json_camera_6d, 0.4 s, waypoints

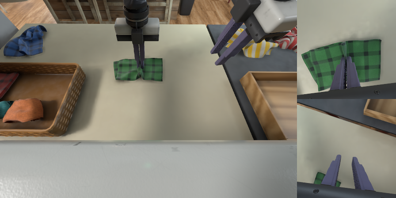R 209 -130 352, 0 31 95, 17 94 -30, 30. L -33 -140 484, 0 51 86, 100 0 0, 3. Base. Head 0 60. Camera 1145, 0 -50 -87
{"right": {"position": [0.209, -0.130, 0.352], "rotation": [0.986, -0.160, 0.055, 0.170, 0.938, -0.304], "gripper": 0.030}, "left": {"position": [-0.033, -0.140, 0.484], "rotation": [-0.003, -0.862, 0.508, 1.000, -0.002, 0.004], "gripper": 0.003}, "base": [0.000, 0.000, 0.000], "head": [0.000, 1.046]}

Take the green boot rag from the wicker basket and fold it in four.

{"right": {"position": [0.209, -0.130, 0.352], "rotation": [0.986, -0.160, 0.055, 0.170, 0.938, -0.304], "gripper": 0.030}, "left": {"position": [-0.033, -0.147, 0.473], "rotation": [-0.002, -0.862, 0.506, 1.000, -0.001, 0.003], "gripper": 0.000}, "base": [0.000, 0.000, 0.000], "head": [-0.001, 1.045]}
